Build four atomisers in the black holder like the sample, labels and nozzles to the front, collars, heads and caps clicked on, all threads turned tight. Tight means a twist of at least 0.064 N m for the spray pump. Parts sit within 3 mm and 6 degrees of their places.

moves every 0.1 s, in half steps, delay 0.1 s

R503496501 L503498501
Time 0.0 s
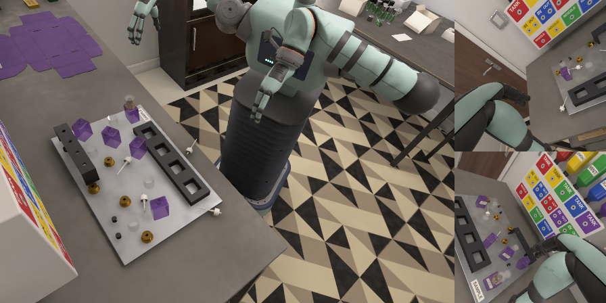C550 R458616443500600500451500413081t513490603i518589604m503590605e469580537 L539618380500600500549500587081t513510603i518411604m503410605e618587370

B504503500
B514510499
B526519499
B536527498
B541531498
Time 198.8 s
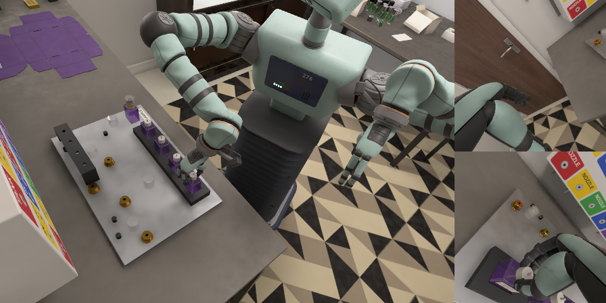C550 R499672361508598516411514457017t512523605i521551605m505552605e471596416 L585617338500600500550500587081t513510603i518411604m503410605e668593349

R503498501499412498500t500498500i500502500m500502500
R502496503499396498500t500495500i500507500m500506500
R500496504500392500500t500496500m500506500e452538559
R502498503500390500500t500499500
R504498502499390498500
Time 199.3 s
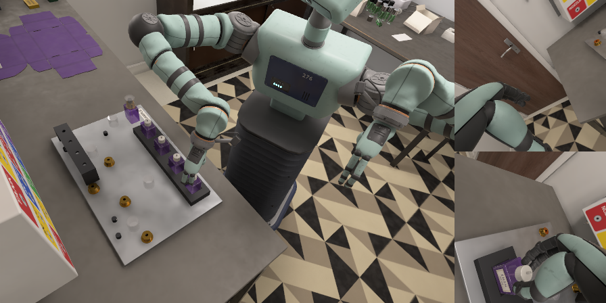C550 R500672361495598518464515408026t512519605i521558605m505557605e461604427 L585617338500600500550500587081t513510603i518411604m503410605e669593349

R502498503499392498500
R502498503499392498500
R502496503499390498500
R500496504499390498500
R500498504500392500500
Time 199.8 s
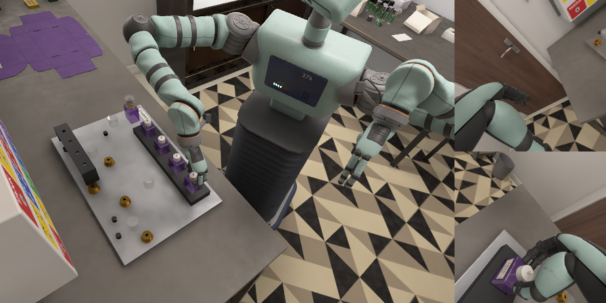C550 R500672361482598503568515428028t512519605i521560605m505559605e455613437 L585617338500600500550500587081t513510603i518411604m503410605e668594349

R500498504500392500500
R500498504500390500500
R500496504500390500500
R500496504500390500500
R500496504500398500500e536504443
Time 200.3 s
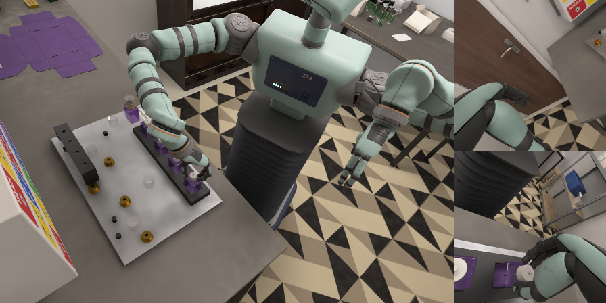C550 R500672361489598487597514522028t512519605i521560605m505559605e460621426 L585617338500600500550500587081t513510603i518411604m503410605e668593349

R499496503500436500500
R499498503
hold
hold
hold
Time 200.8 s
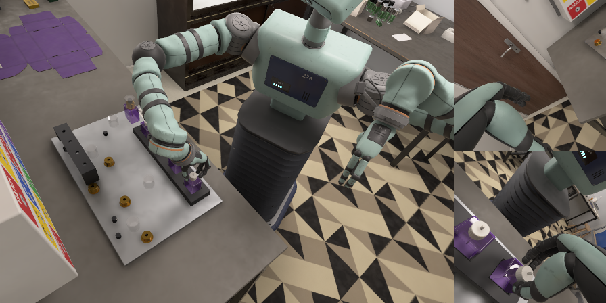C550 R500672361495599484581513557028t512519605i521560605m505559605e463620421 L585617338500600500550500587081t513510603i518411604m503410605e669593349

hold
Rt500506500i499495500m500495500
hold
Rt500506500i500495500m500495500
Rt500505500i500495500m500495500
Rt500500499i500495500m500495500
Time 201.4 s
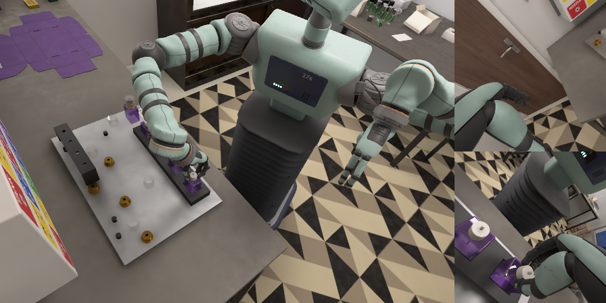C550 R500672361495599484581514556018t512524605i520555605m505555605e463620421 L585617338500600500550500587081t513510603i518411604m503410605e668593349

Ri500497500m500500499
Rt501507498i500499499m500498499
Rt501514497i499498499m500497498
Rt502517496i499495498m500494498
Rt501514496i499494498
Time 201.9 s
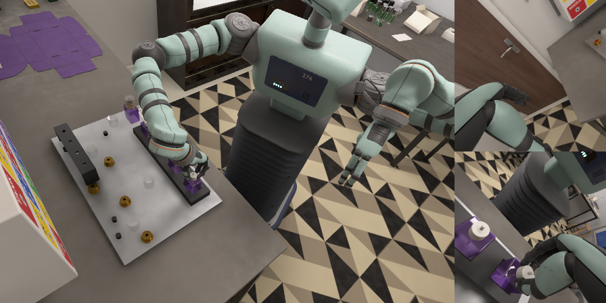C550 R500672361495599484581514556015t513526604i520553605m505553605e463620421 L585617338500600500550500587081t513510603i518411604m503410605e668593349

R501496502498524501500i499493498m500493497
R501496502498568501500
R501498502500598500500
R503498501500608500500e472484550
R502496499500610500500
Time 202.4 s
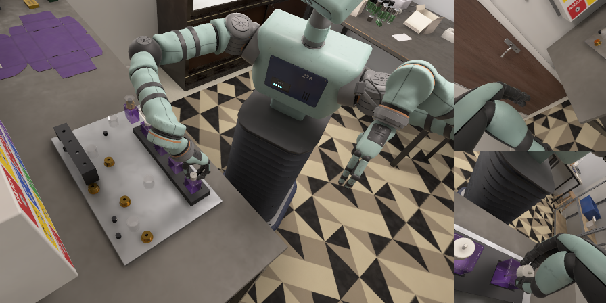C550 R500672361486598489599515507014t513527604i520553605m506553605e457618431 L585617338500600500550500587081t513510603i518411604m503410605e669593349

R502496499499610498500
R501496497497610499500
R499496498497610499500
R500496500499610498500
R500496500500610500500
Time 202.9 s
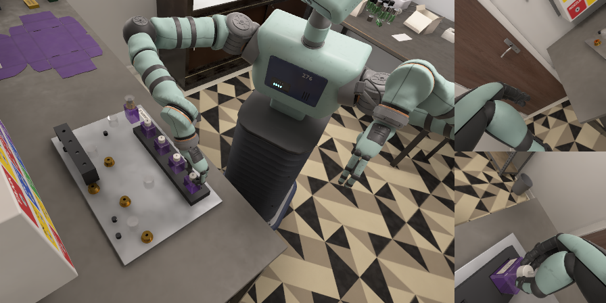C550 R500672361483598506556515418014t513527604i520553605m506553605e455609437 L585617338500600500550500587081t513510603i518411604m503410605e668594349

R499496498500610500500
R499496498498610501500
R498496501498610501500
R497496502500610500500e544464441
R497496502500610500500
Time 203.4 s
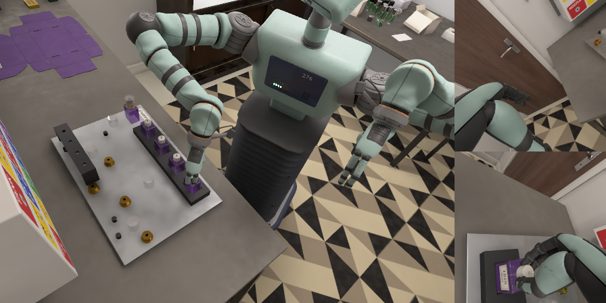C550 R500672361495598517468514406014t512527604i520553605m506553605e460603428 L585617338500600500550500587081t513510603i518411604m503410605e668594349

R497496502501610502500
R498496504501586502500
R499496503501542502500
R501496502500512500500
R500496504
